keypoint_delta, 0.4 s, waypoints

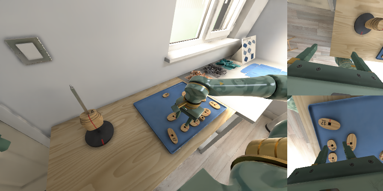R 200 425 285, -1 100 1, -62 -1 78, 47. L -364 220 55, 0 100 0, 88 0 47, 110. Base. Head -28 42. Camera 518, 0 67 74, 100 0 0

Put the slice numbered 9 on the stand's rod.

R538536501509499504498500494 L500500500499500500499500500 B500500500
